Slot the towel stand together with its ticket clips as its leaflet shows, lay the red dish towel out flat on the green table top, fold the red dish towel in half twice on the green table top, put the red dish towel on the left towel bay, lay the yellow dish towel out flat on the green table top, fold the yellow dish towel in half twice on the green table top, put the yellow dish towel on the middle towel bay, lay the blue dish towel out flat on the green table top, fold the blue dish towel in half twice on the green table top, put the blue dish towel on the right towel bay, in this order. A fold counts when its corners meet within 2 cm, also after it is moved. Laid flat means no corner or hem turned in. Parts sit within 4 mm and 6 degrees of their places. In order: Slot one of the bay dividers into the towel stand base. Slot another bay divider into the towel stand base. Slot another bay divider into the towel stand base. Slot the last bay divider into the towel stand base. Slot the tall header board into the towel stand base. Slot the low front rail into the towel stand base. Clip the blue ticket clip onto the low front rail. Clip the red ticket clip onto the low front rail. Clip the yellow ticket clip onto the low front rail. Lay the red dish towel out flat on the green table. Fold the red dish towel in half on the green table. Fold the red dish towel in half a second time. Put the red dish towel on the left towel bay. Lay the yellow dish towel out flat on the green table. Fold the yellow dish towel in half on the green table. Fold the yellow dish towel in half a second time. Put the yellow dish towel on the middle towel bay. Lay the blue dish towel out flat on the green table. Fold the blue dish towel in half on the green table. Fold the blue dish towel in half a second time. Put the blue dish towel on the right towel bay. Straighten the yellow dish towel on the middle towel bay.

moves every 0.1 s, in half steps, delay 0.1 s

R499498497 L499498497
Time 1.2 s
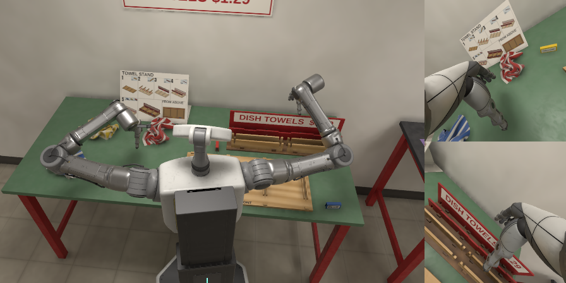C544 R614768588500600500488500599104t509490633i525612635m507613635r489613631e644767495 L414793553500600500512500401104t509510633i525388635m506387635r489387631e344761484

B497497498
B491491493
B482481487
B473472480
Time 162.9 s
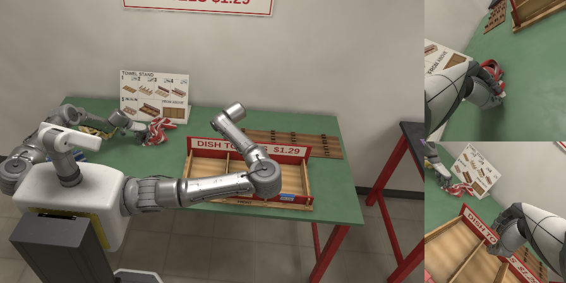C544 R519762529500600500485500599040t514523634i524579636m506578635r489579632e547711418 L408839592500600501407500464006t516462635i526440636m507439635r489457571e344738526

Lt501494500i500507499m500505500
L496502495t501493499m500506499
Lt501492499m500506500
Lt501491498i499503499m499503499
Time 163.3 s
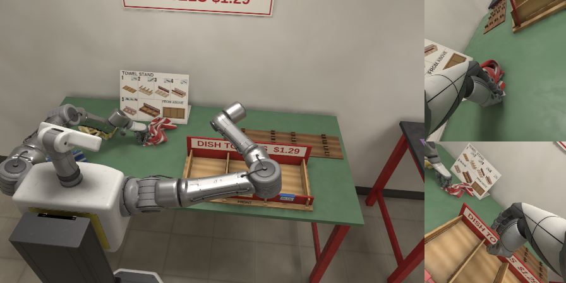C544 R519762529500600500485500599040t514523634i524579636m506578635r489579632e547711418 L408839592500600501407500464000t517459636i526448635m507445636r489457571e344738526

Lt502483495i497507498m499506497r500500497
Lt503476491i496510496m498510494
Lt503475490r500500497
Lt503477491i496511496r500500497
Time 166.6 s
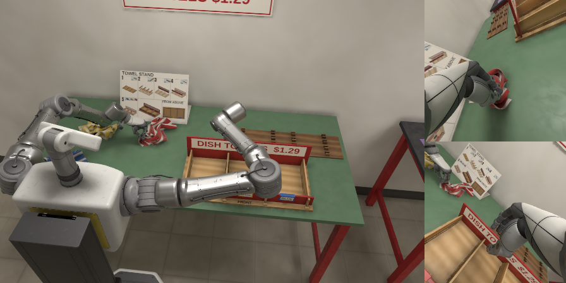C544 R519762529500600500485500599040t514523634i524579636m506578635r489579632e547711418 L407827590500600500407500463000t518452633i527443636m506450633r489456568e338726527

L494500499t499508501i500495500m500488503r500500501
L490502501500502500500t497516501i501492499m500486502r500500503
L486502504501506498500t497517501i500490500m500483502r500500504
L485504505501506498500t498512500i500489500m500488501
L484506507500506500500i499492500
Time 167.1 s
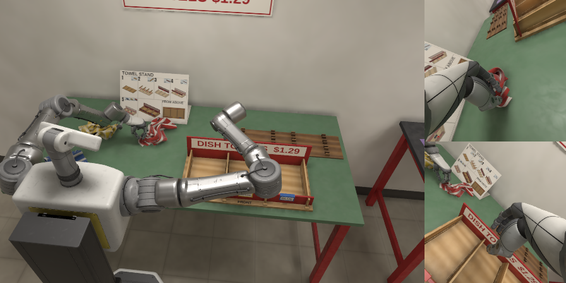C544 R519762529500600500485500599040t514523634i524579636m506578635r489579632e547711418 L406827591500600500407500464008t517462634i527438636m506438635r489456569e338727527

L485508505500506500500
L489512503500506500500e502534497
L491516499t500499501i499500500m501501500e498540496
L494520499m501501499
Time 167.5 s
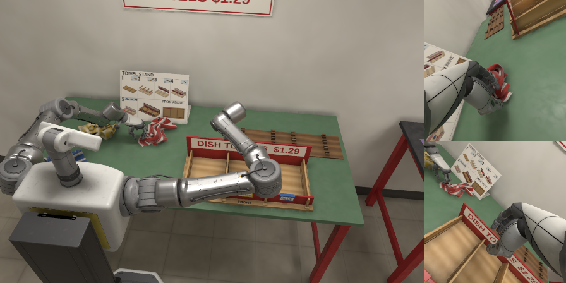C544 R519763529500600500485500599040t514523634i524579636m506578635r489579632e547711418 L404829592500600500405500469026t515470634i526429635m506428636r489456571e337732527

L496522500i500501500
L499522497
L498522496
L498522496e506540494
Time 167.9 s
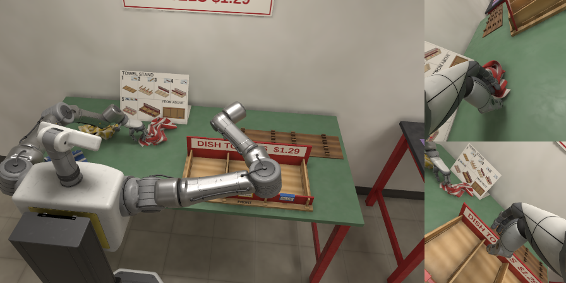C544 R519762529500600500485500599040t514523634i524579636m506578635r489579632e547711418 L403834593500600500405500469024t515469635i525429635m507429635r489456571e337738526

L499518497e505536491
L497514498e506532494
Le505522496
hold
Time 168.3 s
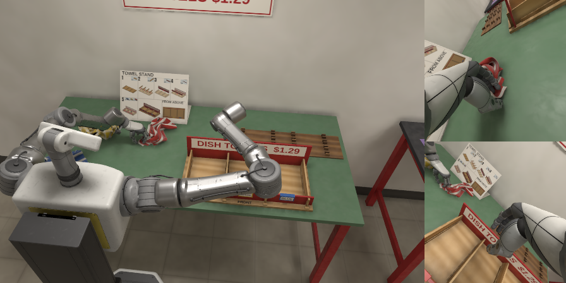C544 R519762529500600500485500599040t514523634i524579636m506578635r489579632e547711418 L403838593500600500405500469023t515469635i526430635m507430635r489456571e338743525

L497502498
Lm500499501
hold
Lt501496499i500502500m500502500
Lt501494500i500505500m500505500
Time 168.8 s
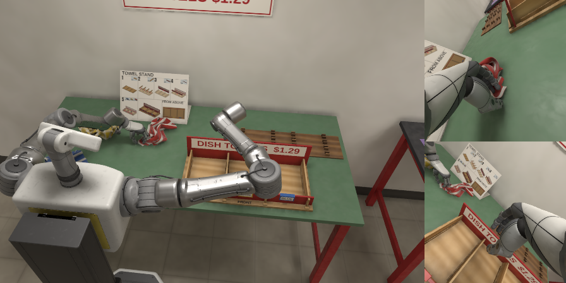C544 R519762529500600500485500599040t514523634i524579636m506578635r489579632e547711418 L403839593501600500405501469023t515469635i526430635m507430635r489456571e337744525

Lt501494500
Li500505500m500504500
Lt501495500i500505500m500505500
Lt501495500i500505500
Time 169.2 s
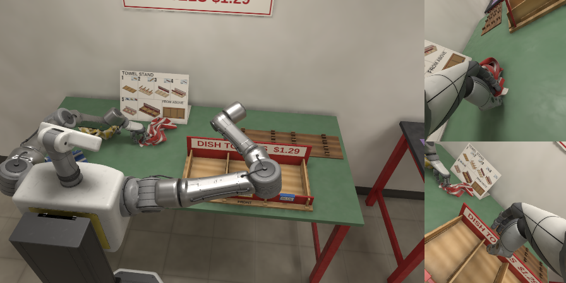C544 R519762529500600500485500599040t514523634i524579636m506578635r489579632e547711418 L403839593501600500405501469012t516463635i526435635m507435635r489456571e337744525

Lt501495500i500505500m500505500
Lt501495500i500506500m500505500
Lt501495500i500506500m500505500
Lt501495500i499506500m500505500
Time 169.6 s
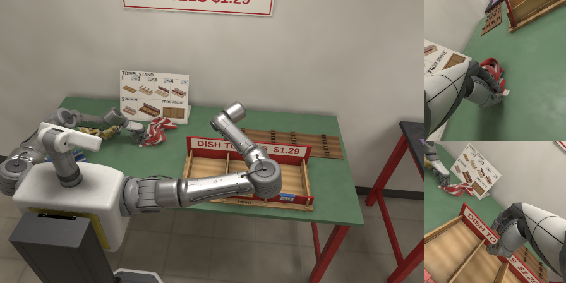C544 R519762529500600500485500599040t514523634i524579636m506578635r489579632e547711418 L403839593501600500405501469001t517458635i526441636m507441635r489456571e337744525

L496502495t501494500i499507499m500505500
Lt501496499i499502499m500506499
Lm500507499
Lt502483495i498509497m499507497r500500499
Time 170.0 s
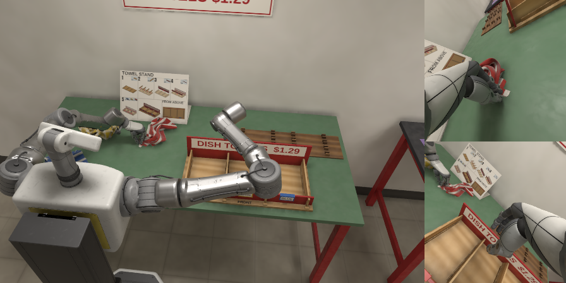C544 R519762529500600500485500599040t514523634i524579636m506578635r489579632e547711418 L403839593501600500405500469000t517459636i526444636m507443637r489456571e337744525

Lt504470489i497514495m498511494r500500497
Lt506459481i495518492m498515490
Lt505460481m498516490r500500497
Lt505460481r500500497
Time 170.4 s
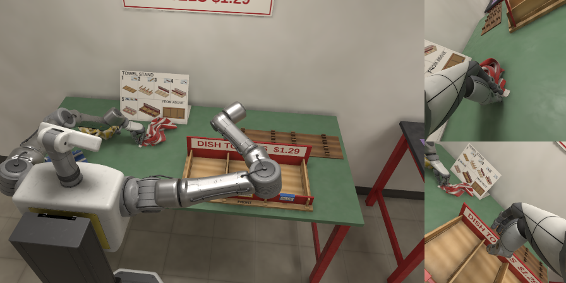C544 R519762529500600500485500599040t514523634i524579636m506578635r489579632e547711418 L403839593500600500405500469000t517459636i527445636m506446635r489456569e337744525

Lt505460481r500500497
Lt505460481r500500497
Lt505460481r500499497
Lt505460481r500499497
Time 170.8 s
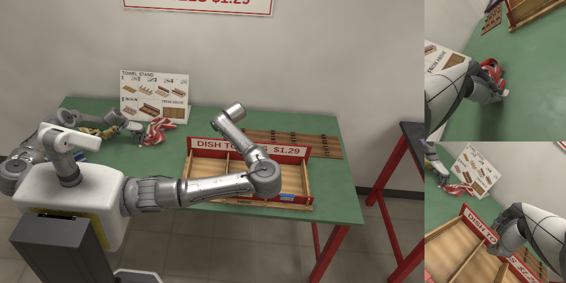C544 R519762529500600500485500599040t514523634i524579636m506578635r489579632e547711418 L403839593500600500405500469000t517458636i526444636m508447635r489456565e337744525

Lt505460481r500499497
Lt505460481i494520491
L498494499t505460481r500499498
L497488498t505460481
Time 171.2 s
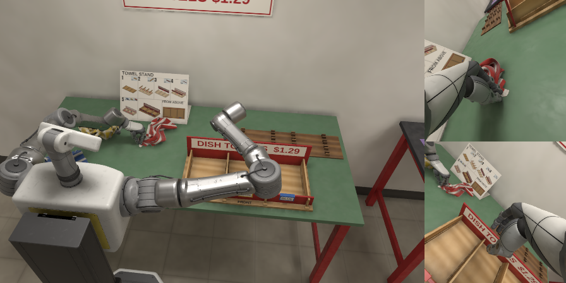C544 R519762529500600500485500599040t514523634i524579636m506578635r489579632e547711418 L403839593500600500405500469000t517458636i526444636m508447635r489455562e337744525

L498478496t505460481i495520491r499499499
L498472496t505460481
L498468496502500501500t505460481
L498468496t505460481r500499500
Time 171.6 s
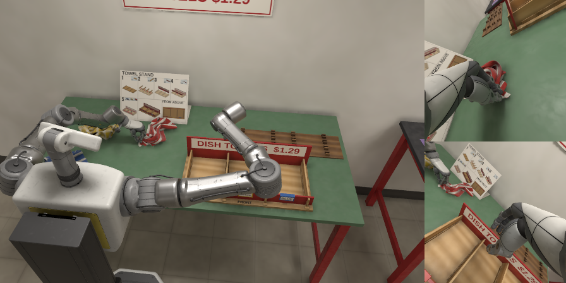C544 R519762530500600500485500599040t514523634i524579636m506578635r489579632e547711418 L403835593500600500405500469000t517458636i526444636m508447635r489454560e336740526

L498468496t505461481
L499472497t504465483
L498480499t504465483
L497488498t504466483
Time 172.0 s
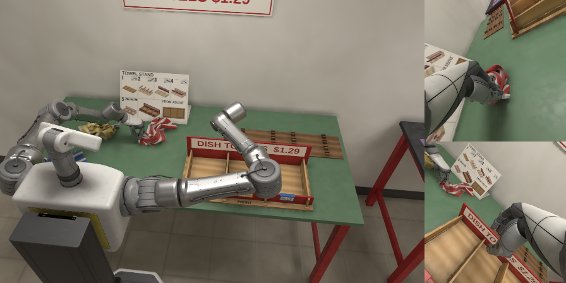C544 R519762529500600500485500599040t514523634i524579636m506578635r489579632e547711418 L403829593500600501405500469000t518453635i526447635m507448634r489453560e335734527

Lt504466483
Lt504466483
Lt504466483
Lt504466483
L496496495t504466483
L493496489t504466483
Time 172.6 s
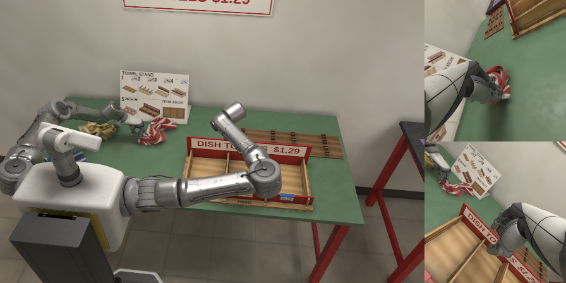C544 R519762529500600500485500599040t514523634i524579636m506578635r489579632e547711418 L403828593500600500405500469000t518453635i526447635m507448634r489453560e334733527

L487496479t504466483
L478494462500498500500t504466483
L469492450500496500500t504466483
L465490441498496499500t504466483
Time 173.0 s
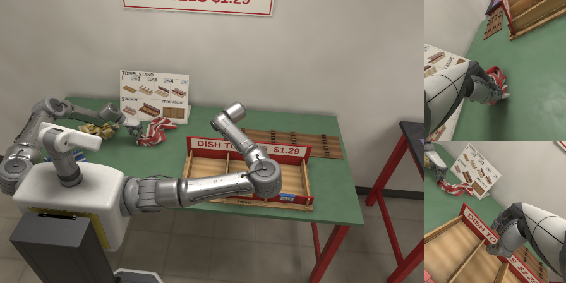C544 R519762530500600500485500599040t514523634i524579636m506578635r489579632e547711418 L400827587499600501405500468000t518453635i526447635m507448634r489453560e329729527

L464488438498496499500t504466483
L465490436498496499500t504466483
L465492436500496500500t504466483
L461492439498496499500t504466483
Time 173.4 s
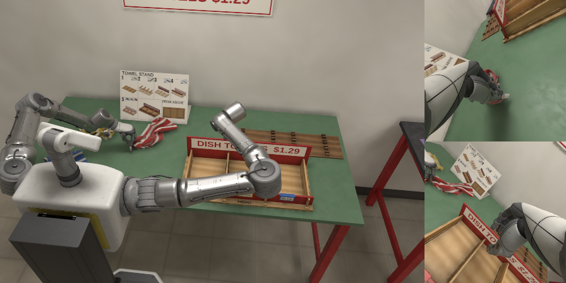C544 R519762529500600500485500599040t514523634i524579636m506578635r489579632e547711418 L393825574500600500406500465000t518453635i526447635m507448634r489453560e316722525

L459492442498494499500t504466483
L457494443498492499500t504466483
L454494444500492500500t504466483m498512493
L453494445500492500500t504466483
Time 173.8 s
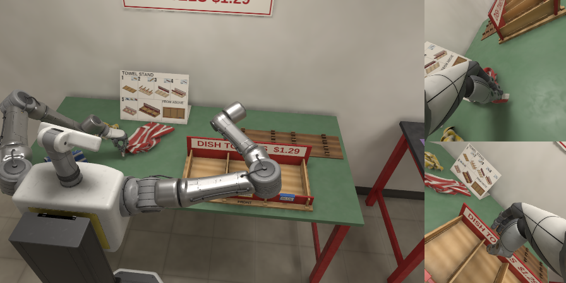C544 R519762529500600500485500599040t514523634i524579636m506578635r489579632e547711418 L385824561501600501408501460000t518453635i526447635m507448634r489453560e304718521

L453494445497492501500t504466483
L453496445497492501500t504467483
L453496445500492500500t504467483
L451496444500492500500t504467483
